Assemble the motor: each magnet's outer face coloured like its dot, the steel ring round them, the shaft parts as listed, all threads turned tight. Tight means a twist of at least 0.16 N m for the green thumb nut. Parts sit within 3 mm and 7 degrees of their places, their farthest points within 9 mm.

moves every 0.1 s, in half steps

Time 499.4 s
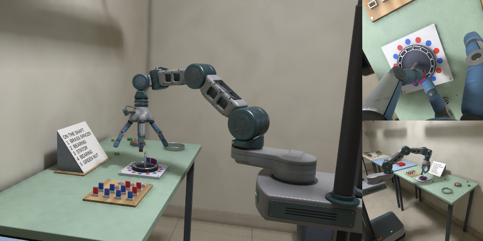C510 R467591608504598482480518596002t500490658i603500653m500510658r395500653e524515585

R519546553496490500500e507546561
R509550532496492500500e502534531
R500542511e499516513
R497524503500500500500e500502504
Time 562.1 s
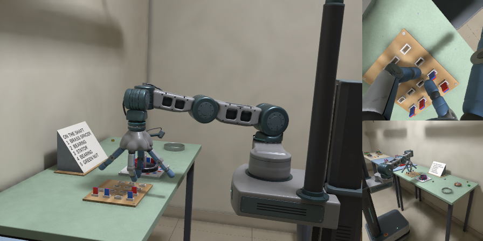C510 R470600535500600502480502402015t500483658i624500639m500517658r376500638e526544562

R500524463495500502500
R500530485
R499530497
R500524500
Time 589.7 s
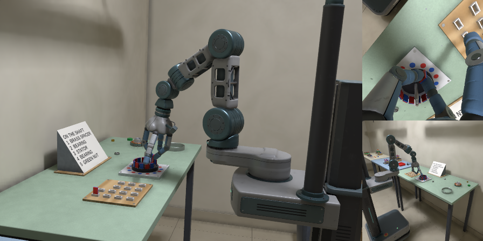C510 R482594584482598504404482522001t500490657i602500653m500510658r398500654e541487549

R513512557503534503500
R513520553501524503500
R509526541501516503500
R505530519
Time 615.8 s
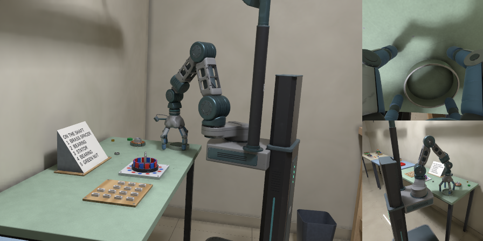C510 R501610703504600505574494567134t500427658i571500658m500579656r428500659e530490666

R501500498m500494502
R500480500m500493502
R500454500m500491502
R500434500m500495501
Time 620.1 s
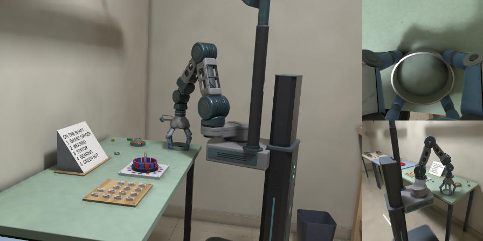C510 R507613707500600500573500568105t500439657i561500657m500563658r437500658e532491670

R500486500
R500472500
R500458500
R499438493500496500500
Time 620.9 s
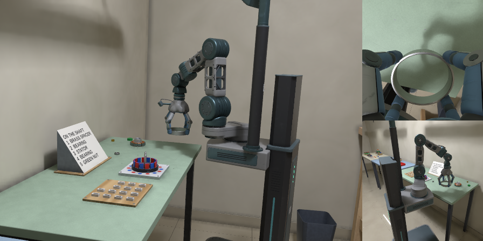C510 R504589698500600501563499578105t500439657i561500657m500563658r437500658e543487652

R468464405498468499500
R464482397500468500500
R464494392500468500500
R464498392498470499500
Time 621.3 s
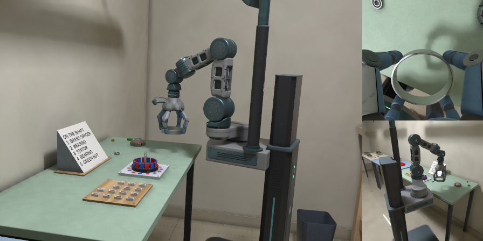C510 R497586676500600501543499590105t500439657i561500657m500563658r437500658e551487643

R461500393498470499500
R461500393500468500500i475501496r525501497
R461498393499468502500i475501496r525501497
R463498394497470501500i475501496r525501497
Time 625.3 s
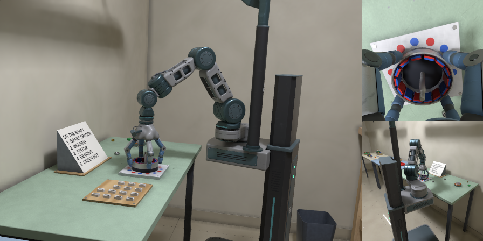C510 R472606601500600501465499594105t500439657i561500657m500563658r437500658e526498622

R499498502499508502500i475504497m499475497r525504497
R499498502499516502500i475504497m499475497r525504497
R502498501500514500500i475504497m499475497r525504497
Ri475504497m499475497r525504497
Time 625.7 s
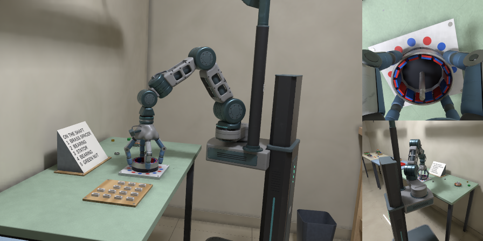C510 R472606601500600501473499596105t500439657i561500657m500563658r437500658e526498622

Ri475504497m499475497r525504497
Ri475504497m499475497r525504497
Ri475504497m499475497r525504497
Ri475504497m499475497r525504497
R500500500t500508499i487502499m499487499r513502499
Rt500501500i501500500m500501500r501500500
Rt500498500i502500500m500502500r498500500
Rt500496500i504500500m500504500r496500500
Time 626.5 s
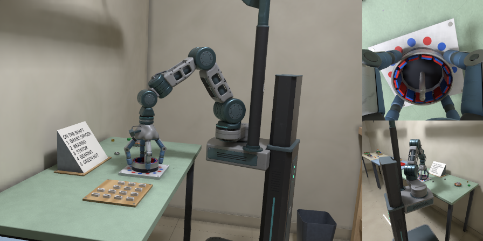C510 R472606601500600501473499596109t500437657i563500657m500565657r435500658e526498622

Rt500491500i508500500m500507500r492500500
Rm500507500
Rt500496500m500503500r497500500
Ri502500500
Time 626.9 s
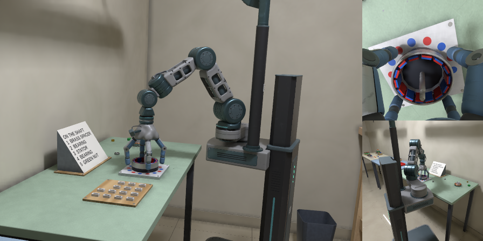C510 R472606601500600501473499596123t500429657i570500657m500571658r429500658e526498622

R500494500m500499500r501500500
R500482500
R500472500
R500470500
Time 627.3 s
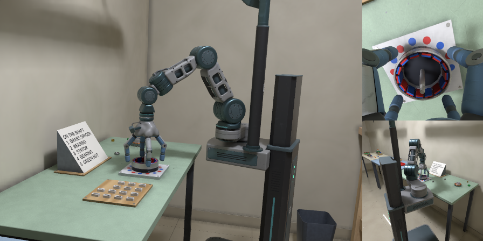C510 R472602601500600500473499596123t500429657i571500657m500571658r429500658e528497623

R500478500
hold
hold
hold
R500484500t500513500i488500500m500488500r512500500
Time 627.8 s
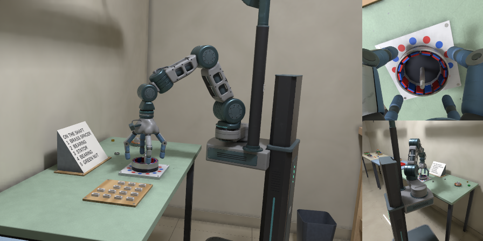C510 R472600601500600501473499596123t500429657i571500657m500571658r429500658e529496623

R500466500
R500454500t500512500i488500500m500489500r511500500
R501452503t500512500i488500500m500488500r512500500
R495462511t500512500i488500500m500488500r512500500e515494506
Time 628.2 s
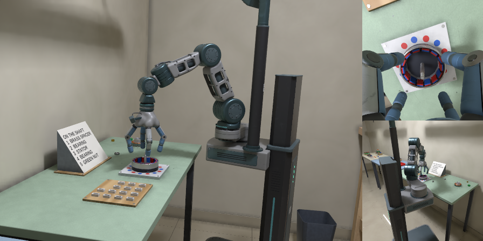C510 R472591601499600500473499596093t500446657i557500658m500557658r443500658e532494625

R490476524t500512500i488500500m500488500r512500500e505498509
R480486548t500512500i488500500m500488500r512500500e493498517
R469490571t500512500i488500500m500487500r513500500
R462494588t500512500i488500500m500487500r513500500
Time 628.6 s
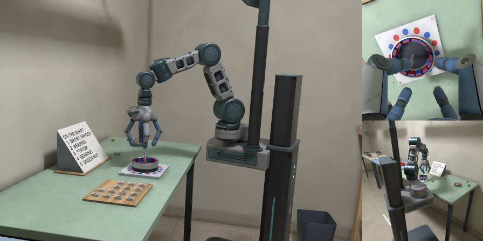C510 R469588608500600500473499596066t500460657i544500658m500544658r456500658e531493628

R458498597t500512500i488500500m500487500r513500500
R456500603t500511500i488500500m500487500r513500500
R455500605t500505500i489500500m500494500r506500500
R456500603t500503500i494500500m500494500r506500500
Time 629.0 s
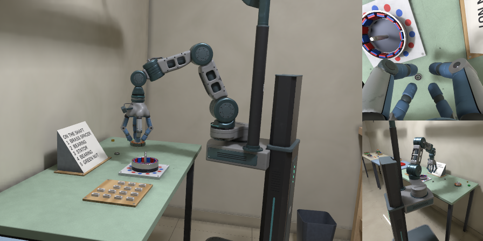C510 R458587631500600500473500596034t500475657i528500658m500528658r472500658e525494637

R456500603t500502500i498500499m500496499r504500499
R456500603t500507498i492500496m500490496r510500496
R456500603t500501500i499500500m500499500r501500500
R456500601t500498501r499500501
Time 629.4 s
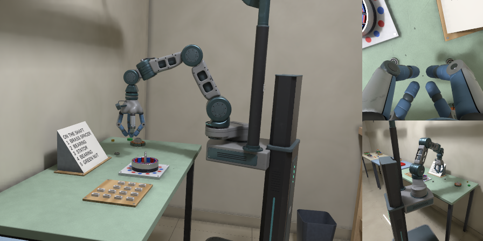C510 R449587652500600500473500596023t500479656i522500656m500521656r479500656e516495647

R456500601t500497501
R456500603
R456500603
R456500603
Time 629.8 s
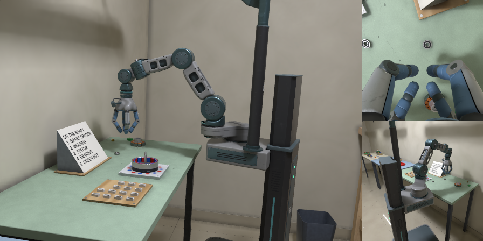C510 R439587674500600500473500596029t500476658i524500657m500524658r476500658e506499659

R456500601e455532557
R456500603
R456500601
R456500603
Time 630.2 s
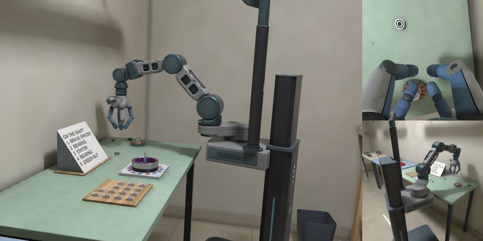C510 R430587695500600500473500596029t500476658i524500657m500524658r476500658e496506672

R456502603
R456504601
R456510601
R459526595
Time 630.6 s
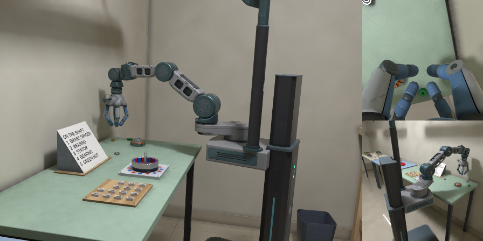C510 R421588713500600500473500596029t500476658i524500657m500524658r476500658e486517689

R463544584
R472560562
R481566540
R490556520
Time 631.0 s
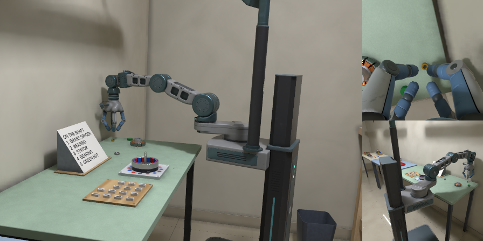C510 R415598729501600500473500596029t500476658i524500657m500524658r476500658e480532701

R495540507
R498520499
hold
hold
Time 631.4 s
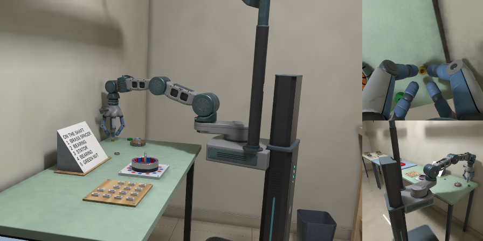C510 R414605730500600500473500596029t500476658i524500657m500524658r476500658e480534702

hold
hold
R501514503
R501528503
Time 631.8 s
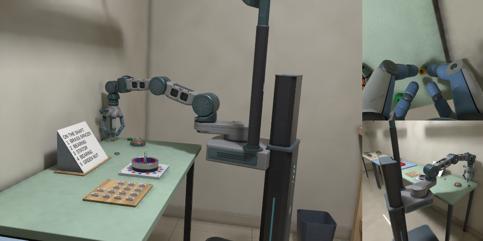C510 R414606731500600501473499596029t500476658i524500657m500524658r476500658e480534702

R503532503
R502526501
R502520501
R500518500
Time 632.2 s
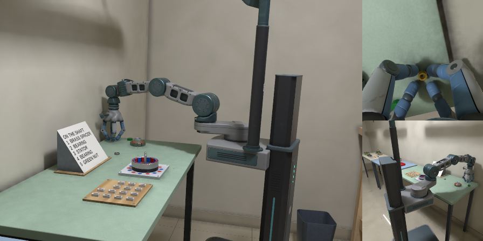C510 R414612731500600500473499596029t500476658i524500657m500524658r476500658e479536702

hold
hold
hold
Rt500505500i495500500m500495500r505500500
hold
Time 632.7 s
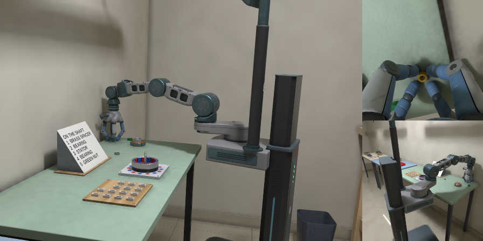C510 R414613731500600500473499596024t500479658i522500657m500522658r478500658e479536702

Rt500505500i495500500m500495500r505500500
Rt500505500i495500500m500495500r505500500
Rt500505500i495500500m500495500r505500500
Rt500505500i495500500m500494500r505500500
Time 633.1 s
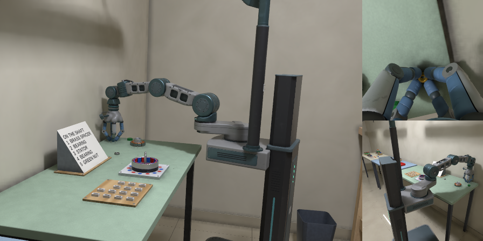C510 R414613731500600500473499596014t500484658i517500658m500517658r484500658e479536702

Rt500501499i499500499m500498499r501500499
R500502500t500504498i495500497m500494497r506500497
Rt500505497i493500496m500493496r507500496
hold
R500500500t500504498
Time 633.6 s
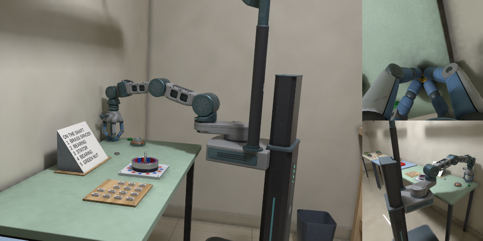C510 R414613731500600501473499596012t500485657i516500657m500516658r485500657e479536702

R500492500e500506496
R500482500e502500496
R501466498
R501452498
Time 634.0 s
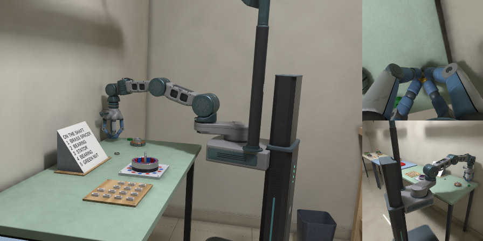C510 R414609731500600501473499596012t500485657i516500657m500516658r485500657e480535701

R506434492
R508418480
R517416459
R527426440
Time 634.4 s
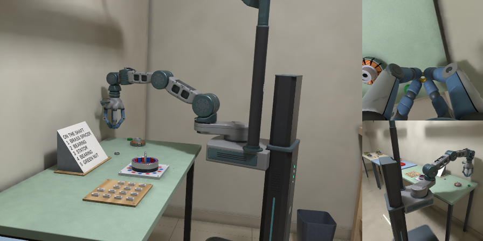C510 R416594727499600501473499596012t500485657i516500657m500516658r485500657e482526698

R535446419
R540466406
R543486401e540446417
R544496399e542454418
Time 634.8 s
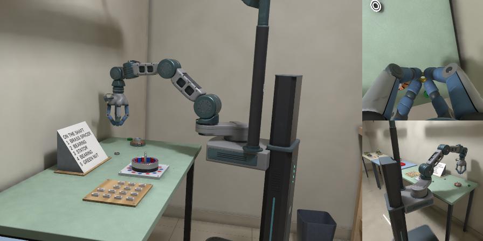C510 R425586706499600500473499596012t500485657i516500657m500516658r485500657e491511682

R544498399e543458422
R545498400
R545500402
R544500399
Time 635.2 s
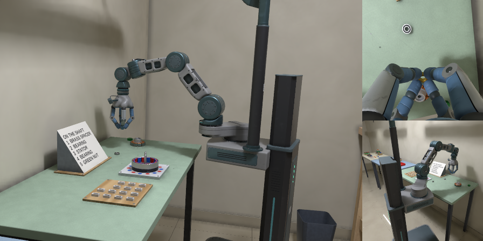C510 R435586685499600501473499596012t500485657i516500657m500516658r485500657e501503666

R544500399
R544498399
R543498401
R543500401
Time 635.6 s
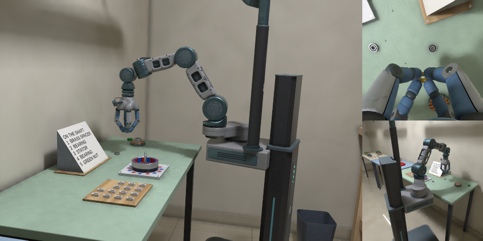C510 R443586666499600501473499596012t500485657i516500657m500516658r485500657e511497654

R544500399
R544500399
R544498399
R543500401
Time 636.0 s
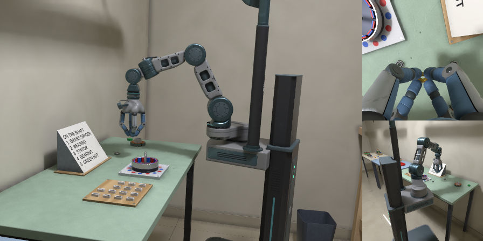C510 R453586643499600501473499596012t500485657i516500657m500516658r485500657e520494643

R545500400
R544500399
R544500399e536500454
R543500401e533502455
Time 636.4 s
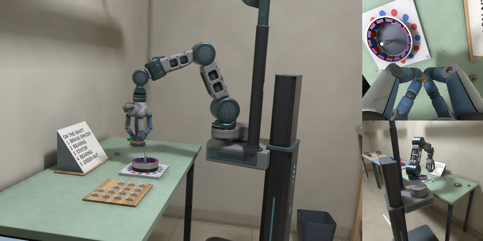C510 R462586624500600501473499596012t500485657i516500657m500516658r485500657e528493634

R542500403e530502458
R540504408
R533508425
R525512445
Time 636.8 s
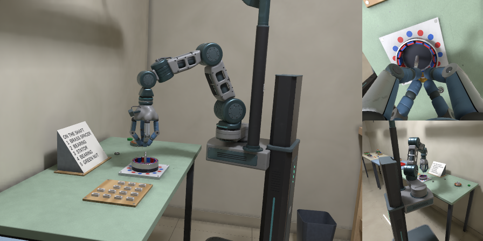C510 R470587605500600501473499596012t500485657i516500657m500516658r485500657e533493626

R513514469
R505516487
R501512498i494500497m501493496r505500497
hold
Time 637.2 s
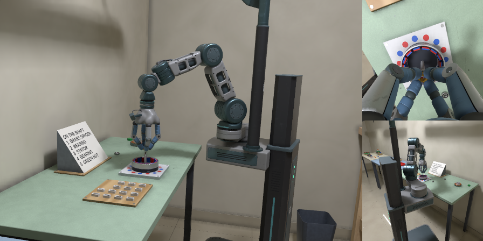C510 R472590601500600501473499596012t500485657i516500657m500516657r484500657e533494624

hold
hold
hold
R500506500
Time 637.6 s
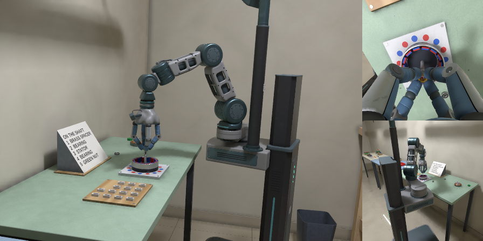C510 R472590601500600500473499596012t500485657i516500657m500516657r484500657e533494624

R500512500
R500516500
R502516501
R502522501
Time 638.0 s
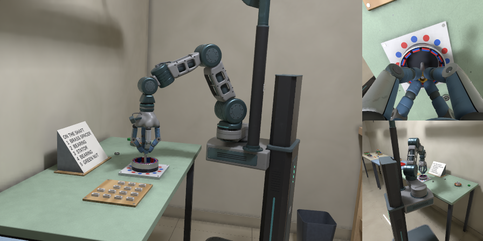C510 R472593601500600501473499596012t500485657i516500657m500516657r484500657e532495624

R500528500
R498534499
R500536500
R499534502
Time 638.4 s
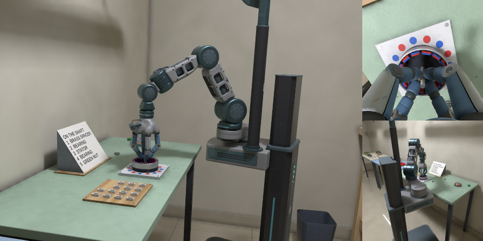C510 R472600601500600501473499596012t500485657i516500657m500516657r484500657e529497623

R499534502
R500530500
R500526500
R500520500
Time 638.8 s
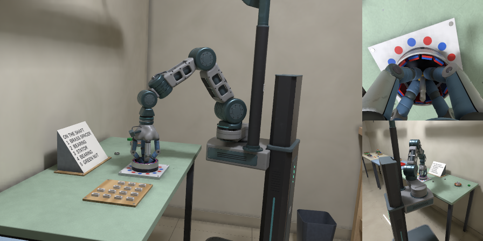C510 R472607601500600501473499596012t500485657i516500657m500516657r484500657e527498622

R499516502
hold
hold
hold
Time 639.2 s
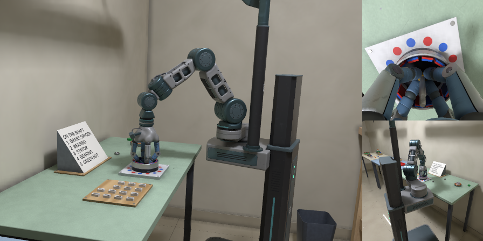C510 R472608601500600501473499596012t500485657i516500657m500516657r484500657e526499621

R500500500t500502499i497500499m500497499r503500499
Rt500501500i499500500m500501500r499500500
Rt500498500i502500500m500502500r498500500
Rt500497500i503500500m500503500r497500500
hold
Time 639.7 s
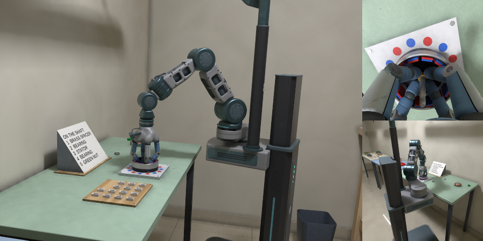C510 R472608601500600500473499596016t500483658i517500657m500518657r482500657e526499621

Rt500497500m500501500
hold
hold
R500492500
